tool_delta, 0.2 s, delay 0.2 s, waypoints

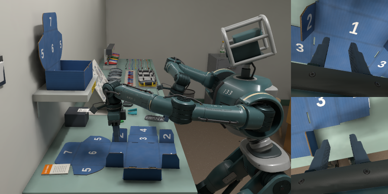R 116 524 1323, -32 95 0, -2 0 100, 39. L -106 521 1089, 9 100 0, -2 0 100, 38. Base. Camera 627, 1 30 95, 100 -2 0

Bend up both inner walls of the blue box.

R496498502500501501501 L505501505500501500502 B500500500
